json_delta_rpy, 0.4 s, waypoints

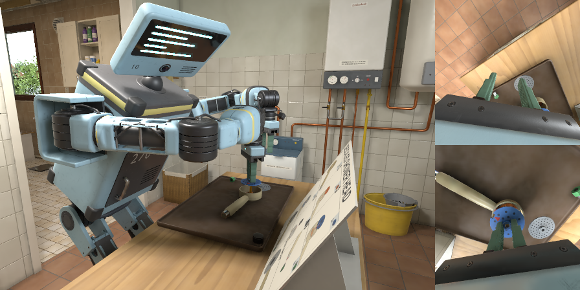R 432 142 884, 0 1 -100, -61 79 1, 17. L 423 368 942, 0 1 -100, 71 -71 0, 46. Base. Camera 713 -724 1197, -42 88 -21, 90 43 0

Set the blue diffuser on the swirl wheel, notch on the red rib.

{"right": {"position": {"x": -0.3, "y": 0.8, "z": -5.5}, "rotation": {"roll": 0.0, "pitch": 0.1, "yaw": -0.1}, "grip": 0.00}, "left": {"position": {"x": 0.0, "y": 0.1, "z": 0.0}}, "base": {"forward": -0.2, "left": 0.2, "turn_left": 0.0}}
